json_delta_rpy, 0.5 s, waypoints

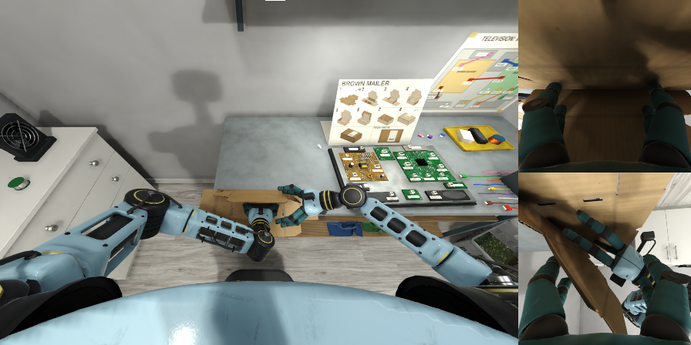R 358 -83 107, 11 84 -53, -99 12 -1, 111, tips 18 -66 131, 19 61 131, -19 60 132, -19 -59 131. L 406 -9 28, 83 -3 -55, 3 100 0, 112, tips 19 66 131, 19 -66 131, -19 -66 131, -19 66 131. Base. Head 0 56. Camera 119 -1 669, 56 0 -83, 0 -100 0

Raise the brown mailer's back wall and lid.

{"right": {"position": {"x": 112.9, "y": 10.2, "z": 22.2}, "rotation": {"roll": 14.4, "pitch": 23.3, "yaw": -14.5}, "grip": 0.81, "thumb": {"thumb_x": 0.9, "thumb_y": 0.3, "thumb_z": -0.2}, "index": {"index_x": 0.0, "index_y": -21.2, "index_z": 0.0}, "middle": {"middle_x": 0.0, "middle_y": -19.3, "middle_z": 0.0}, "ring": {"ring_x": 0.0, "ring_y": 21.7, "ring_z": 0.0}}, "left": {"position": {"x": 0.0, "y": 0.0, "z": -7.9}, "rotation": {"roll": 0.3, "pitch": 0.5, "yaw": -0.4}, "thumb": {"thumb_x": 3.0, "thumb_y": -6.0, "thumb_z": 2.0}, "index": {"index_x": 0.0, "index_y": -3.3, "index_z": -0.4}}, "base": {"forward": 0.0, "left": -0.1, "turn_left": 0.0}, "head": {"pan": -0.2, "tilt": -0.1}}
